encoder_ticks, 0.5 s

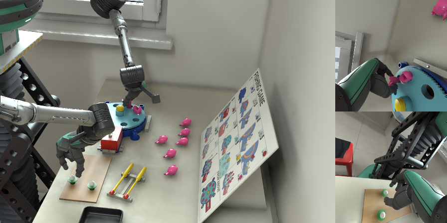R joints 48 53 -88 100 -84 74 67, 253 -183 834, 1 1 -100, -89 46 0, 20, tips 15 22 125, 15 71 125, 6 44 74, -10 40 66, -21 39 60. L joints 51 31 -94 88 44 -115 126, 319 222 836, -46 22 -86, -34 -94 -6, 12, tips 16 -26 124, 15 -61 125, 7 -45 63, -10 -43 56, -22 -42 51. Torso joints 397. Base. Camera 597 -1025 1549, -9 86 -51, 99 14 5
2597,2653,1047,3181,1087,2889,2809,20,15,22,125,15,71,125,6,44,74,-10,40,66,-21,39,60,2628,2397,984,3049,2552,737,3481,12,16,-26,124,15,-61,125,7,-45,63,-10,-43,56,-22,-42,51,397,0,0,2048

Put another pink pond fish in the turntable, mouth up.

2596,2652,1046,3180,1087,2888,2810,20,15,22,125,15,71,126,6,44,74,-10,40,66,-21,39,60,2713,2239,842,2784,2733,737,3334,0,16,-36,122,17,-51,122,7,-45,63,-10,-42,56,-21,-41,51,398,0,0,2048
